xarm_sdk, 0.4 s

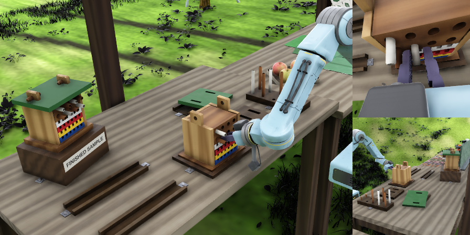R 391 486 107, 90 0 -44, 0 -100 0, 19. Base. Camera -295 1334 771, 64 -60 -47, -71 -70 -8
arm.set_servo_cartesian([390.9, 485.8, 107.3, 179.5, -63.7, 0.6])
arm.set_gripper_position(223)
base.move(0.0, 0.0, 0.0)

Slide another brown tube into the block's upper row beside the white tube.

arm.set_servo_cartesian([390.6, 487.2, 107.1, 179.5, -63.7, 0.6])
base.move(0.0, 0.1, 0.0)
